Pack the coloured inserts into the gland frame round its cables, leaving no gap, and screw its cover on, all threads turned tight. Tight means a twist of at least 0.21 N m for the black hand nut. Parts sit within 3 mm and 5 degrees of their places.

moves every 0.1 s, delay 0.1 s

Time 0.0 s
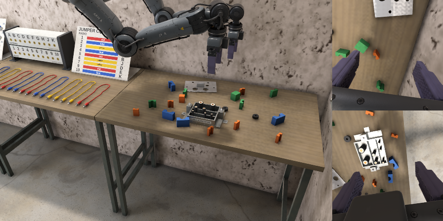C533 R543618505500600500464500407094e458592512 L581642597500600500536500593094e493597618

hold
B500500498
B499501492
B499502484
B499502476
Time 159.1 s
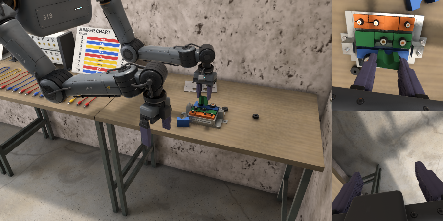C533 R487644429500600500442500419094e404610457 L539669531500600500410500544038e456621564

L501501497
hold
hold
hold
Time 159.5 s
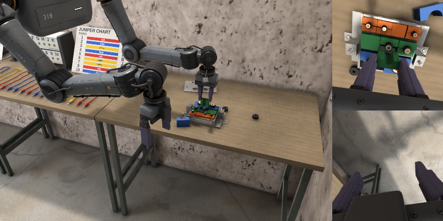C533 R487644429500600500442500419094e404610457 L539670529500600500407500536038e457620563

L500502500
L500505500
L500506499
L499506499
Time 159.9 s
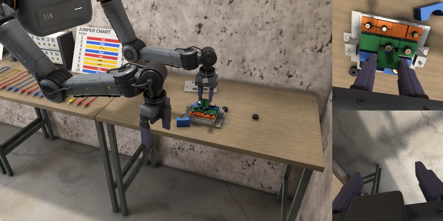C533 R487644429500600500442500419094e404610457 L539671529499600500407499536038e457620562

L500505499
L500505500
L500505500
L500505500
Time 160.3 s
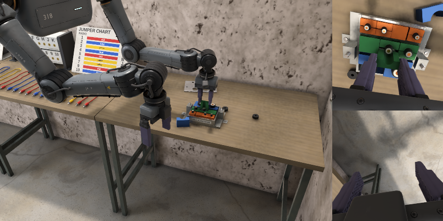C533 R487644429500600500442500419094e404610457 L539674529500600500407500536038e457620562

L499505499
L499504497
L499504498
L500505499
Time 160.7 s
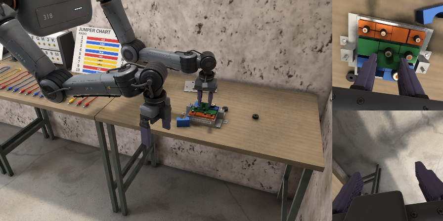C533 R487644429500600500442500419094e404610457 L539676528500600500407500536038e456620561

L500506500
L500505500
L500505500
L500505500
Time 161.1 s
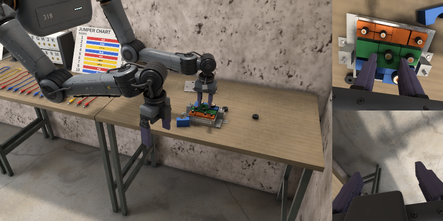C533 R487644429500600500442500419094e404610457 L539678528500600500407499536038e456620560

L500505500
L500506500
L500506500
L500505500
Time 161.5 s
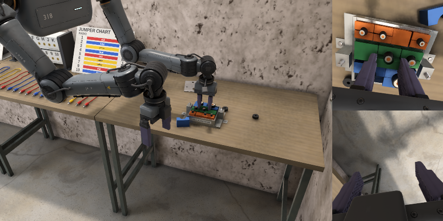C533 R487644429500600500442500419094e404610457 L539681528500600500407500536038e456620560

L500504501
hold
L500501500
hold
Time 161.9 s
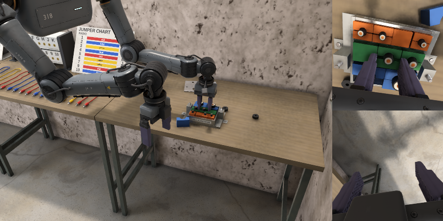C533 R487644429500600500442500419094e404610457 L539682528500600500407500536038e456620559

hold
L500500500500500500510
L500500500500500500505
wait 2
L498497501
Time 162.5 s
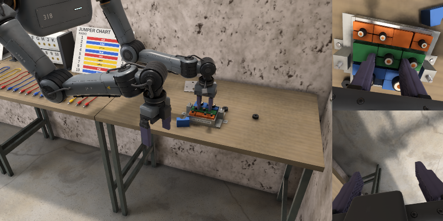C533 R487644429500600500442500419094e404610457 L540682528500600500407500536047e456620559

L499491501
L500487501
L500491500
hold
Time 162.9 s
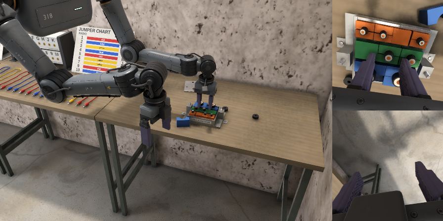C533 R487644429500600500442500419094e404610457 L539679528500600500407500536043e456620560

hold
hold
L485498491500494500525
L470496481500487500500
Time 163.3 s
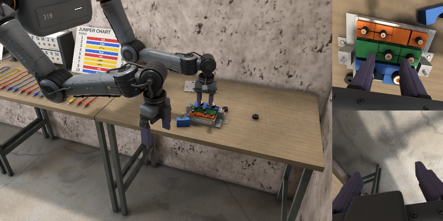C533 R487644429500600500442500419094e404610457 L539678528500600500407500536043e456620560

L457499473500482500500
L453500470500479500500
L458500474500482500500
L469500480500487500500
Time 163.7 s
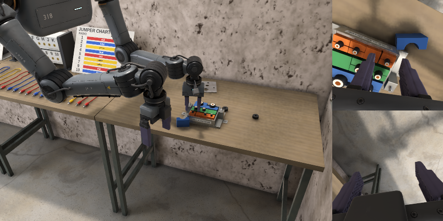C533 R487644429500600500442500419094e404610457 L522677518500600500401500511050e447623564

L484500490500493500500
L495500497
L500500500
hold
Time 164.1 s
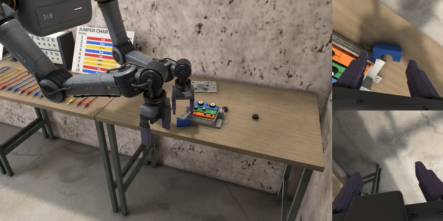C533 R487644429500600500442500419094e404610457 L513677514500600500400500499068e444624566

hold
hold
L501500500500509500472
L500500500500518500500
L500500500500525500500
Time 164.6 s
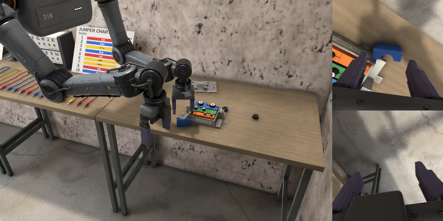C533 R487644429500600500442500419094e404610457 L513677514500600500400500504068e444624566

L500500501500530500500
L500500501500532500500
L500500500500532500500
L500500500500532500500
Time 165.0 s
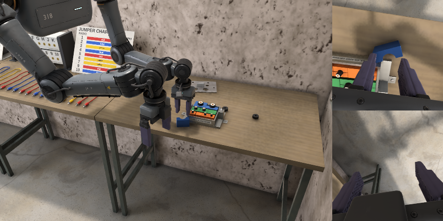C533 R487644429500600500442500419094e404610457 L513677514500600500411500546040e442624567

L500500500500532500500
L500500501500532500500
L500500500500532501500
L500500500500532501500
